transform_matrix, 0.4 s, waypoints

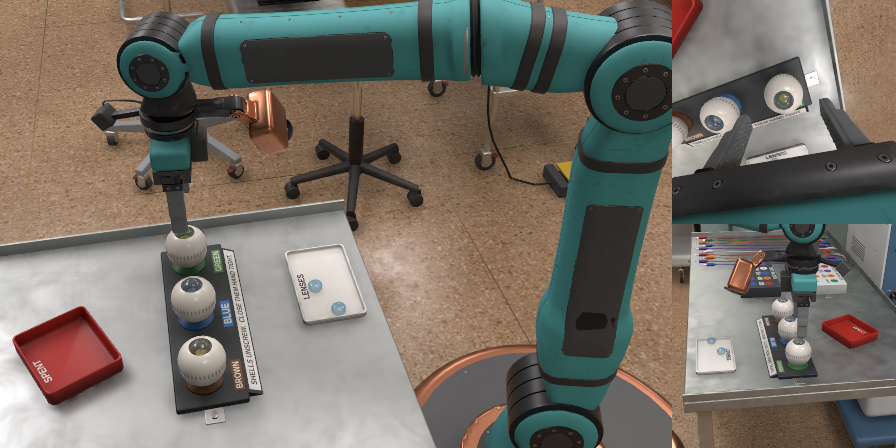R 485 -374 983, 0 0 -100, -46 -89 0, 78. Camera 807 457 1655, -45 -64 -63, -82 57 1
matrix: 0.887 -0.462 0.000 0.485 -0.462 -0.887 0.000 -0.374 0.000 0.000 -1.000 0.983; gripper: 0.078

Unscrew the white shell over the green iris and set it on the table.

matrix: 0.887 -0.462 0.000 0.485 -0.462 -0.887 0.001 -0.374 0.000 -0.001 -1.000 0.918
